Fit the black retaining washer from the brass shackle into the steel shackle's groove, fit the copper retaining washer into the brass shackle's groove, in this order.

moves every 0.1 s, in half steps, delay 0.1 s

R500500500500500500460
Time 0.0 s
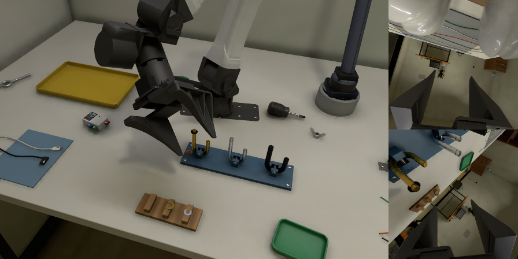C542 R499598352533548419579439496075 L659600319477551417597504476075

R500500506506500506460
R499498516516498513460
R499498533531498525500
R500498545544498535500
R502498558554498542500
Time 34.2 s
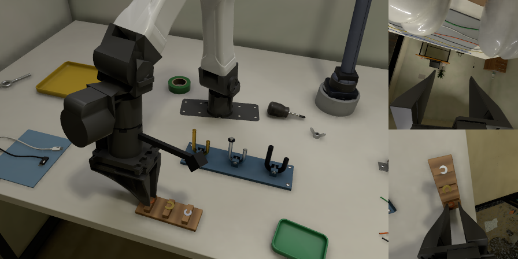C542 R478618336491596474470472409021 L659600319477551417597504476075

R503496508
R503494508
R503494506500500500500
R501490504
R499488504499500501500
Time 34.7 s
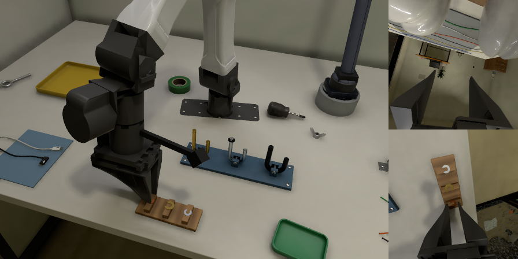C542 R479617337491596473470472409021 L659600319477551417597504476075

R497488500
hold
R499494499
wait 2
R499496499500488506500
R500498494502474510500
R499498493503456517500
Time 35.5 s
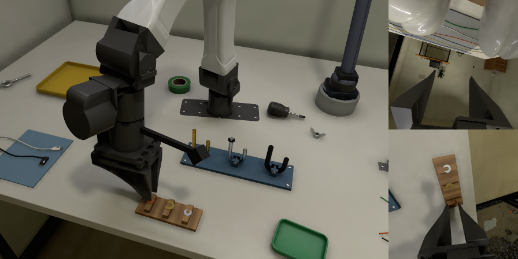C542 R479617337490596473473472408021 L659600319477551417597504476075

R499498493502442521500
R499498493504434524500
R497500494503432525500
R499500493503432525500
R499500496505430527500
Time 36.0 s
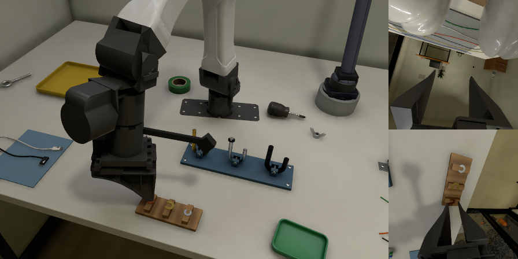C542 R479616336487595470520473406021 L659600319477551417597504476075

R500498497505430527500
R501498499503430525500
R500498497502430524500
R499498496500432525500
R500498497502436524500
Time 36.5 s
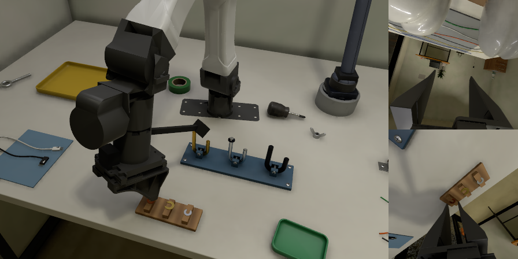C542 R479616336487593466572485432021 L659600319477551417597504476075

R503500500502442521500
R501500499500452517500
R501500499500466511500
R501498499499480507500
hold
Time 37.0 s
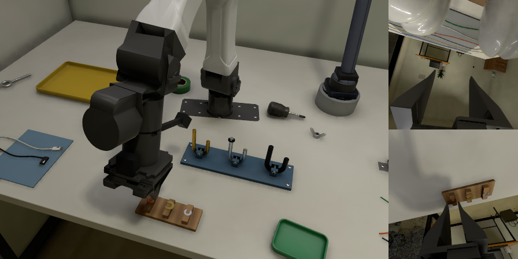C542 R479617336488592462594498466021 L659600319477551417597504476075

R500498500499498501500
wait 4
R501508499500498500500
R501518499501496501500
R501522499501494501500
R503522500
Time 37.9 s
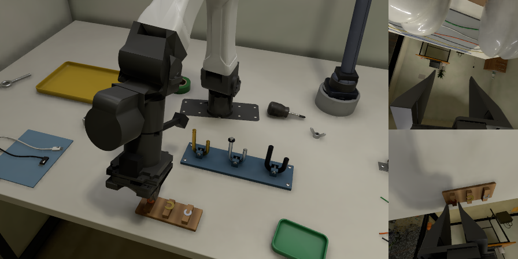C542 R479618336488591461596501472021 L659600319477551417597504476075

R501516501
R501510501501498501500
hold
hold
hold
